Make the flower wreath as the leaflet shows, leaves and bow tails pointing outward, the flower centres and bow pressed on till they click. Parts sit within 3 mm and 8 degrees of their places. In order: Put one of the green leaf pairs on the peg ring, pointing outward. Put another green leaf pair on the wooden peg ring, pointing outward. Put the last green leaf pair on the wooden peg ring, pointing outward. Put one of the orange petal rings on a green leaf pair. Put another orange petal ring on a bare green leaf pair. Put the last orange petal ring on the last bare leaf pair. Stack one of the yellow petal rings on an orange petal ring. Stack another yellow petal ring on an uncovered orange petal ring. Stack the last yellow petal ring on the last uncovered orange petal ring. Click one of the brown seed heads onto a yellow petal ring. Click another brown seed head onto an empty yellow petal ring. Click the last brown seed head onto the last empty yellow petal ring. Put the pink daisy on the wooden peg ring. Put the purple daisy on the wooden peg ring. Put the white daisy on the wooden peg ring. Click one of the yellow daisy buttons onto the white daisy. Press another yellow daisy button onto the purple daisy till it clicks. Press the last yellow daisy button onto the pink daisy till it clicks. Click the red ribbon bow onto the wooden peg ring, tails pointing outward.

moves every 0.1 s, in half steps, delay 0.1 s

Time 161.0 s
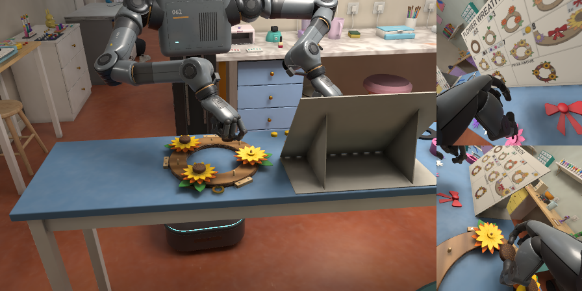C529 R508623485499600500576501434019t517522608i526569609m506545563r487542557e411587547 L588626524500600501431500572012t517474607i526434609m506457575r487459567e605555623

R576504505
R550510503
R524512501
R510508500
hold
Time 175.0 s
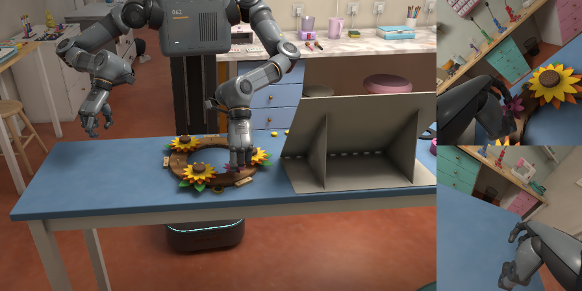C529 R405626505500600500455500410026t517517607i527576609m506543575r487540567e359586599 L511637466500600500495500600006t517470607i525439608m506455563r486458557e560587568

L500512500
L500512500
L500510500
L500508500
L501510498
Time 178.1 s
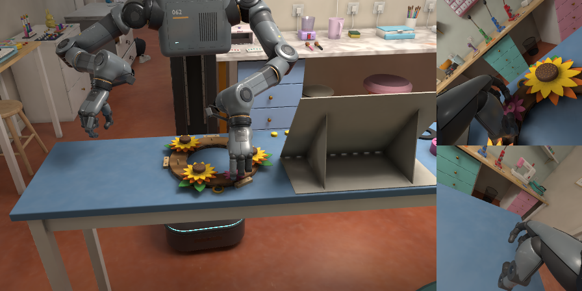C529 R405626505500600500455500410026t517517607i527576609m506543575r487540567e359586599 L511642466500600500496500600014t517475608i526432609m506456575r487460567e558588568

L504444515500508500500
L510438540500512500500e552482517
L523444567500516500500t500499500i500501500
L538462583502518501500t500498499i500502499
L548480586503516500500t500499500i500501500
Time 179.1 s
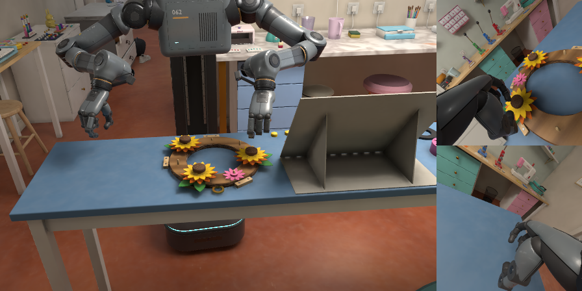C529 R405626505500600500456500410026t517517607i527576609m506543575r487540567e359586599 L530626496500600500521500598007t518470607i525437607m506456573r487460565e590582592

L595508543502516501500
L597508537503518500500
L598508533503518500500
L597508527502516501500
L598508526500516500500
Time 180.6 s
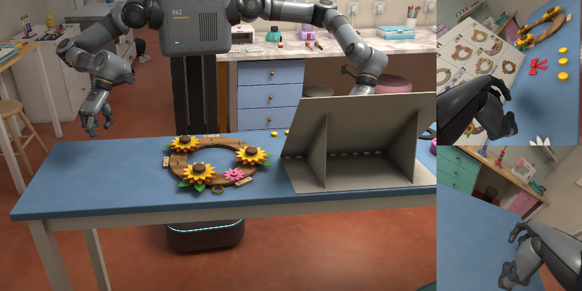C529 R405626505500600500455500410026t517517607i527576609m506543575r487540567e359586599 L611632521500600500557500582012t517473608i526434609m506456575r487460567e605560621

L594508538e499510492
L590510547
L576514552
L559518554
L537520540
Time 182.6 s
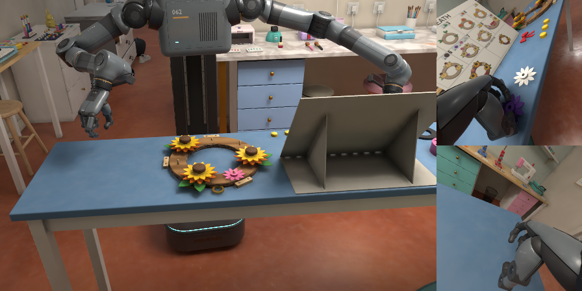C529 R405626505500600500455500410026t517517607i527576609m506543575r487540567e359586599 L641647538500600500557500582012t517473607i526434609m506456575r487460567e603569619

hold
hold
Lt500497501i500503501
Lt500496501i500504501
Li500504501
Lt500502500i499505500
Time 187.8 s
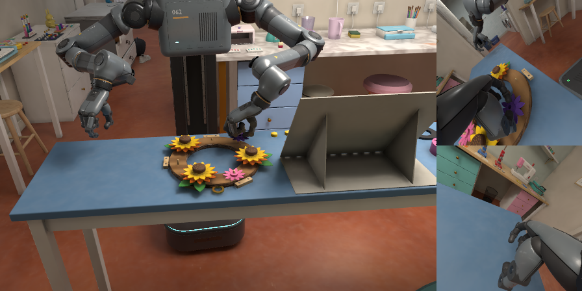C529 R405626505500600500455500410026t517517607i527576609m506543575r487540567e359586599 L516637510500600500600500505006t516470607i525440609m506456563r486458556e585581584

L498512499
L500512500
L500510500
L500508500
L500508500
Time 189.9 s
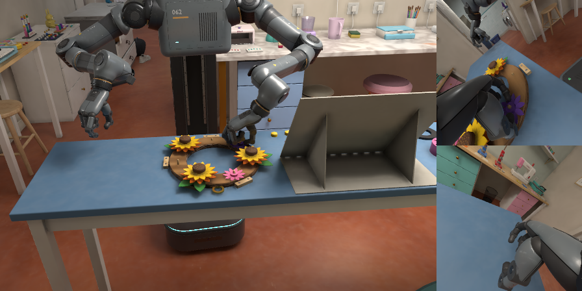C529 R405626505500600500455500410026t517517607i527576609m506543575r487540567e359586599 L516643510500600500600500505015t517476607i526432609m506456567r487459560e583584585

L500500500t501500500i500501500m500500505r500501505
L500496500t501496499i500505499m500500501r500500502
L500494500t500492498i499508498m500500497r500500497
Li499507498r500500497
Lt500494499i500505499m500500497r500500497
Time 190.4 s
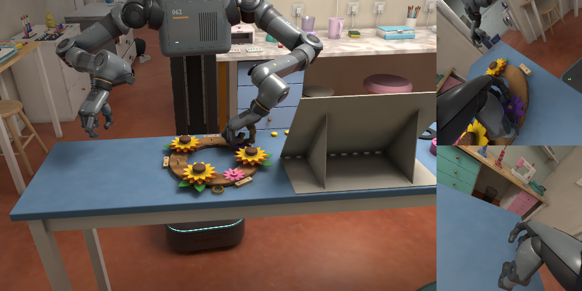C529 R405626505500600500455500410026t517517607i527576609m506543575r487540567e359586599 L516642510500600500600500505012t518474607i526434608m506456573r487460564e583584585

Lt500504502i501495502m500500504r500500504
Lt500506502
hold
Lt500502500
hold
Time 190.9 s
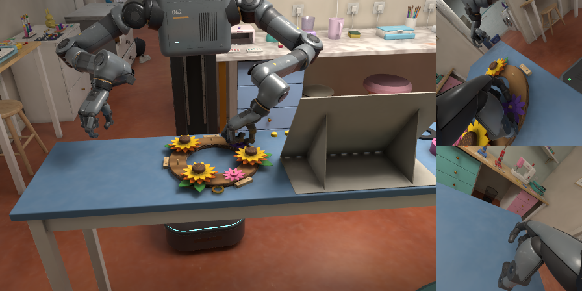C529 R405626505500600500455500410026t517517607i527576609m506543575r487540567e359586599 L516642510500600500600500505015t517475608i526432609m506457575r487460567e584584585

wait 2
L500490500
L504480501
L524470508500498500500
L548466513500494500500
L573474519500492500500
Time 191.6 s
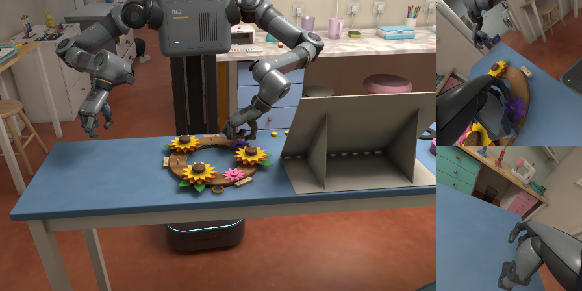C529 R405626505500600500455500410026t517517607i527576609m506543575r487540567e359586599 L518638511500600500600500506015t518476608i526432609m506456575r487460567e585582586

L592486524500492500500t500498500i500502500
L598494526502492501500m500500499r500500499e541472553
L598498526502492501500m500499500r500501500e536470552
L599500524501490498500t500498499i500502499m500500499r500500499e532472551
L599502524501490498500t500499500i500501500m500500501r500500501e527474548
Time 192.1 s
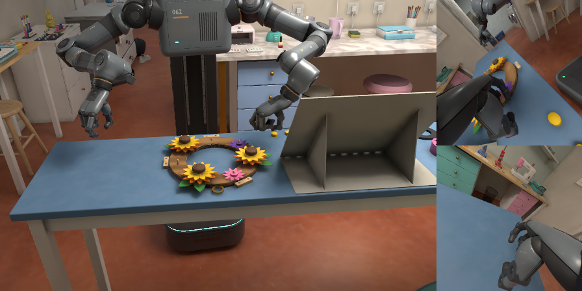C529 R405626505500600500455500410026t517517607i527576609m506543575r487540567e359586599 L545634518500600500599500515013t518474608i526434609m506456575r487460566e598574602

L598502526500492500500t500499500i500502500m500501500r500499500
L598502526500492500500t500501501i500499501m500500501
L598500526501492498500
L599500524501492498500
L596500525500492500500r500501500
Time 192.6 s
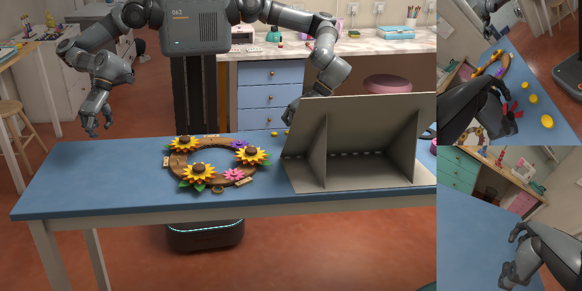C529 R405626505500600500455500410026t517517607i527576609m506543575r487540567e359586599 L570635524500600500597500522012t518473608i526434609m506456575r487459566e602568612

L598502526500492500500
L599502524500492500500e505482516
L599502524500490500500
L598502526503490500500
L596506525501492498500
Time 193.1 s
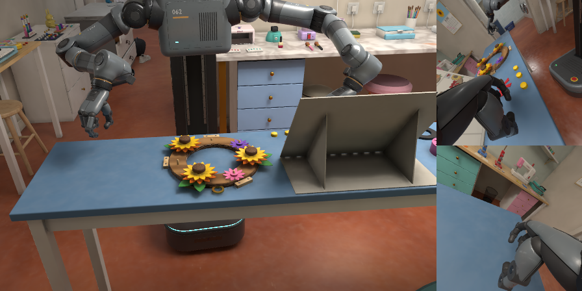C529 R405626505500600500455500410026t517517607i527576609m506543575r487540567e359586599 L600635532500600500595501531012t518474608i526434609m506456575r487460566e604564619

L586512522500494500500
L571516518500494500500
L546518512501494498500
L522516507
L509510502
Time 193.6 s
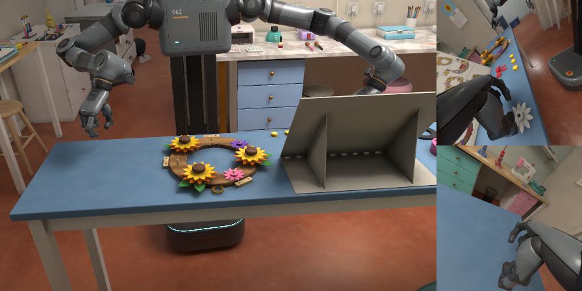C529 R405626505500600500455500410026t517517607i527576609m506543575r487540567e359586599 L618639537500600500593500537012t518474608i526434609m506456575r487460566e603567617

hold
L500500500
hold
L500500500
L500508500
L498516499
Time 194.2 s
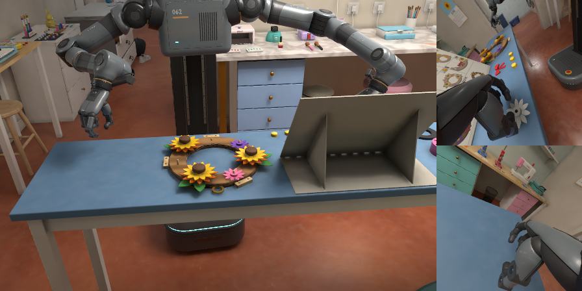C529 R405626505500600500455500410026t517517607i527576609m506543575r487540567e359586599 L619640537500600500593500537012t518474608i526434609m506456575r487460566e603568616

L498522499
L498524499
L498522499
L500520500
L500516500
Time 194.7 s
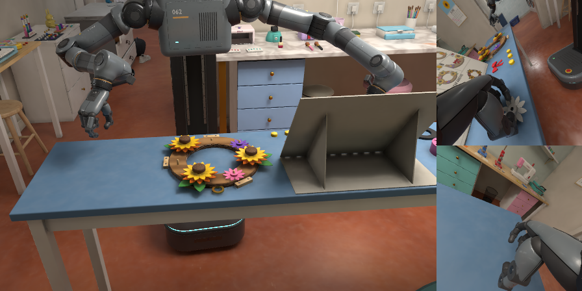C529 R405626505500600500455500410026t517517607i527576609m506543575r487540567e359586599 L619646537500600500593500537012t518474608i526434609m506456575r487460566e602571615

L500514500
Le501496496
hold
Lt499500500
Lt500497500i500502501
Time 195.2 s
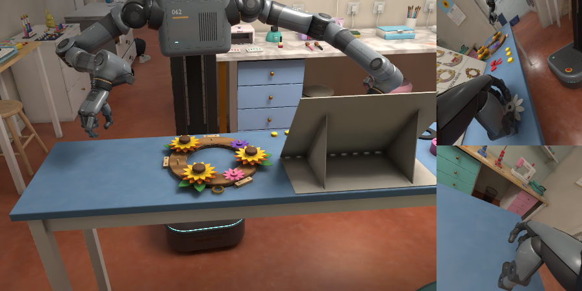C529 R405626505500600500455500410026t517517607i527576609m506543575r487540567e359586599 L619647537500600500593500537012t518474608i526434608m506456575r487460566e602571614

Lt500495500i500504501
Lt499500500i500504500
Lt500501500i500505500
Lt500500499i500501500m500500499
Lt501496499i500502499m500500498r500499498
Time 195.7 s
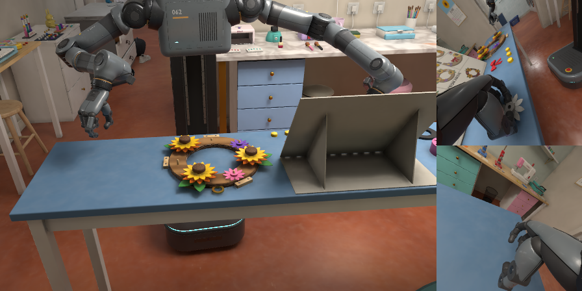C529 R405626505500600500455500410026t517517607i527576609m506543575r487540567e359586599 L619647537500600500593500537008t517472607i525439608m506456575r487460566e602571614

Lt501492498i500504498m500500497r500500497
Li500505498m500500497r500500497
Lt501492498i500506498m500500497r500500497
Lm500500497r500500497
Lm500500497r500500497
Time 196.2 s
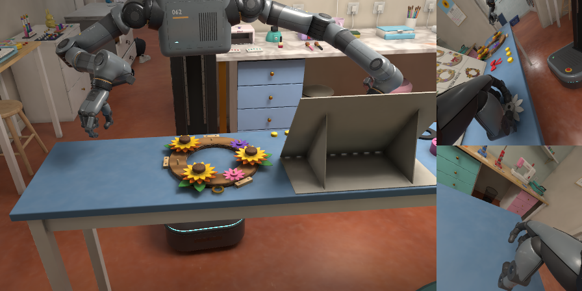C529 R405626505500600500455500410026t517517607i527576609m506543575r487540567e359586599 L619647537500600500593500537006t517470607i525439608m506456571r487460562e602571614

Lm500500497r500500497
hold
Lm500500497r500499498
L496498499
L485490496500498500500m500500497r500499498
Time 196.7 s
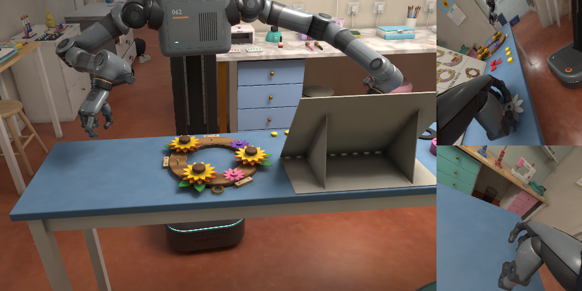C529 R405626505500600500455500410026t517517607i527576609m506543575r487540567e359586599 L619647537500600500593500537006t516470607i525439608m506456567r487459559e602571614

L462480487i499508497r500499499
L440472480
L422472474t502492497m500499499r500499499
L411476469500498500500
L405482467
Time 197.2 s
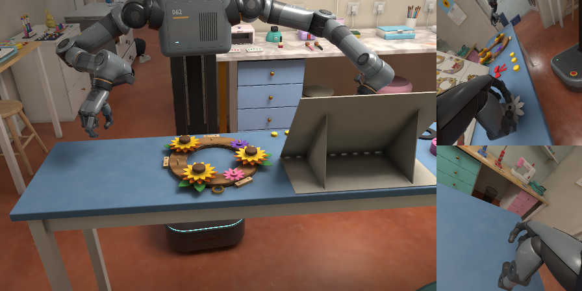C529 R405626505500600500455500410026t517517607i527576609m506543575r487540567e359586599 L606642533500600500593499538006t516470608i525440609m506456564r487458557e603567617

L405484467499498502500e500492493
L405484467499498502500
L405484467499498502500
L405486467500498500500
L405486467500498500500
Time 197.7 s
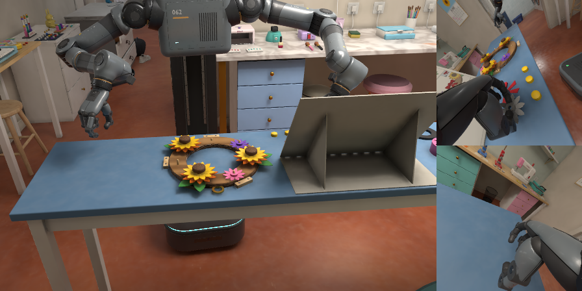C529 R405626505500600500455500410026t517517607i527576609m506543575r487540567e359586599 L580638523500600500592500540006t516470608i525440609m506455564r486457556e603567615

L405484467499498502500
L405486467499498502500
L405486467500498500500
L405486467500498500500
L405486467e477514453
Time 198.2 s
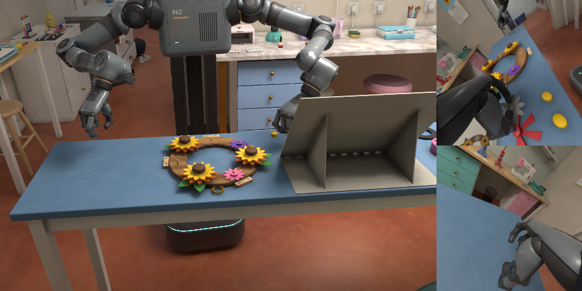C529 R405626505500600500455500410026t517517607i527576609m506543575r487540567e359586599 L554634513500600501591500542006t516470608i525440609m506455564r486457556e600572605

L405486467497498500500e474512451
L405486467e469514447
L405486467500498500500
L405484467500496500500
L405484467
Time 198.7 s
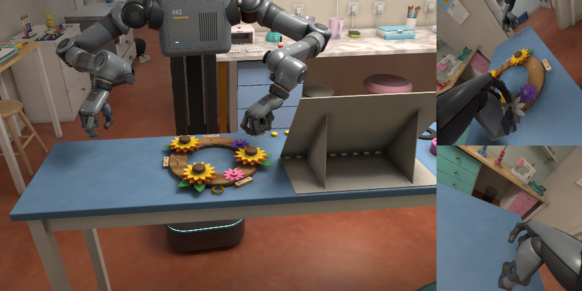C529 R405626505500600500455500410026t517517607i527576609m506543575r487540567e359586599 L528630504500600501590499543006t516470608i525440609m506455564r486457556e591576590

L407486468499498502500
L407486468499498502500
L405488467
L405490467500498500500
L405492467
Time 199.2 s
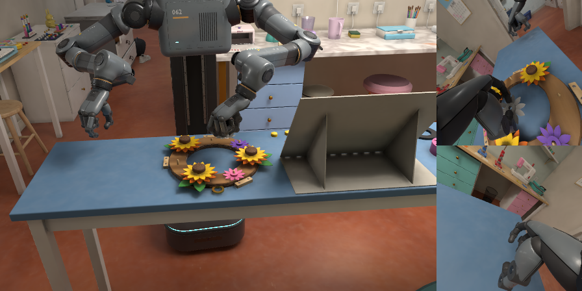C529 R405626505500600500455500410026t517517607i527576609m506543575r487540567e359586599 L501626494500600501589500545006t516470608i525440609m506455564r486457556e577579575

L404496468497498500500
L407506468497496500500
L411518469e422496464
L428534473
L449546482499498502500
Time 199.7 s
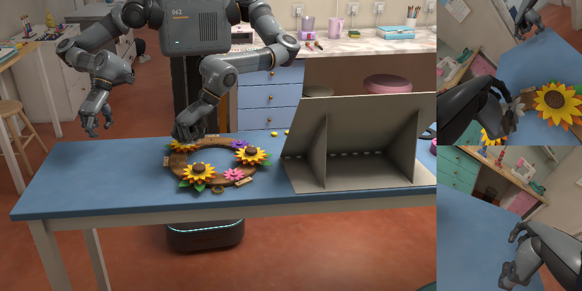C529 R405626505500600500455500410026t517517607i527576609m506543575r487540567e359586599 L473628484501600501588499547006t516470608i525440609m506455564r486457556e552579561

L474544491
L492532497
L500516500
L503504500t503492497i499508496
hold
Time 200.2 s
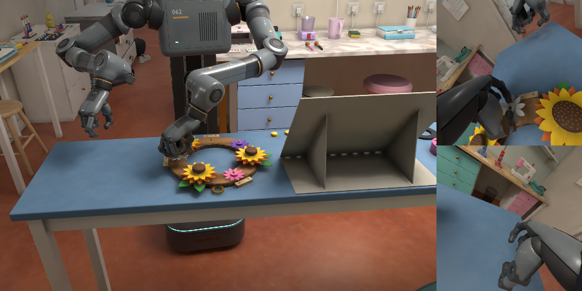C529 R405626505500600500455500410026t517517607i527576609m506543575r487540567e359586599 L468636483500600500588500548006t516470608i525440609m506455564r486457556e547581561

hold
L500500500500498500500
L500502497508492503500
L500506497515484506500
L500506497515484506500
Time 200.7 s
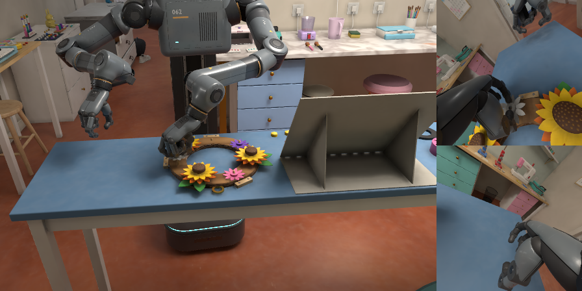C529 R405626505500600500455500410026t517517607i527576609m506543575r487540567e359586599 L468636482499600503587500550006t517470608i525440609m506455564r486457556e547581561

L500506497512490504500
L500506497506494502500
L500506500
L502508501
L500508500
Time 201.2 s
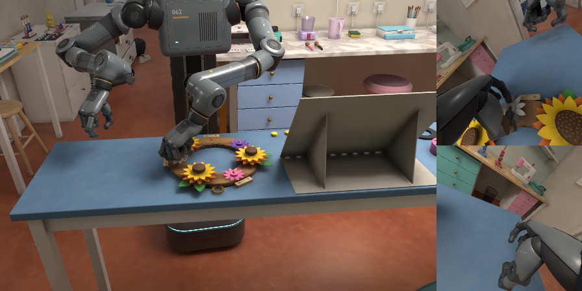C529 R405626505500600500455500410026t517517607i527576609m506543575r487540567e359586599 L468638482495599511582498557006t517470608i525440609m506455564r486457556e544582560

L500510500
L500510500
L500510500
L500508500
L500508500
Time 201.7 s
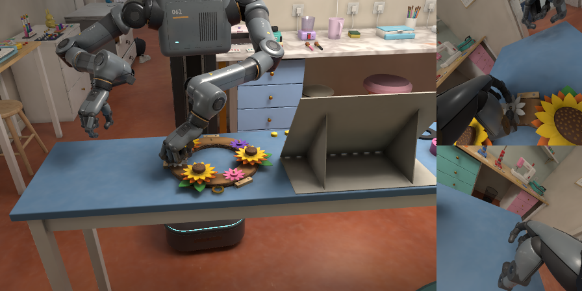C529 R405626505500600500455500410026t517517607i527576609m506543575r487540567e359586599 L468641482495599511582498557006t517470608i525440609m506455564r486457556e544583561

L500508500
L500508500
L500506500t502494498i500506497
Lt501498499i500502499
Lt500501500i500499500
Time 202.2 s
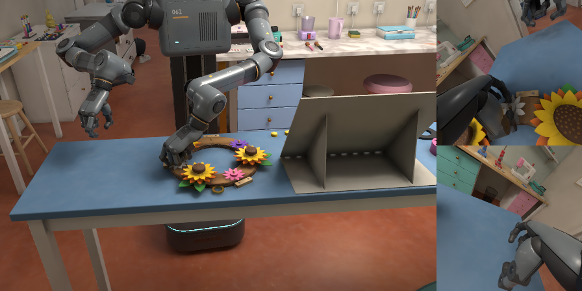C529 R405626505500600500455500410026t517517607i527576609m506543575r487540567e359586599 L468642482495599511582498557006t518470608i525440609m506455564r486457556e543583561

L500504500t500502500i500498500
Lt500502500i500497500
Lt500503500i500497500
Lt500506501i501494500m500500502r500501502
Lt500504500m500501505r500501505
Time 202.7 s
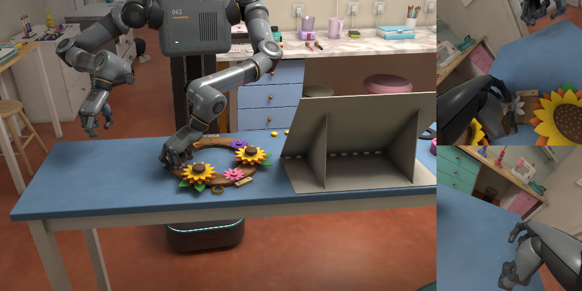C529 R405626505500600500455500410026t517517607i527576609m506543575r487540567e359586599 L468643482495599511582498557013t517474608i526435609m506455564r486458557e543583561

Lt500501500m500502507r500502506
Lm500501507r500502506
Lm500500506r500501505
L500494500r500500504
L500490500
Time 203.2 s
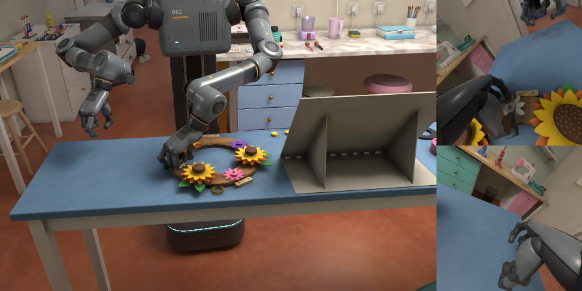C529 R405626505500600500455500410026t517517607i527576609m506543575r487540567e359586599 L468643482495599511582498557015t518476608i526432609m506457573r487460565e543583561

hold
hold
hold
L502490501
L505480504500502500500m500500501
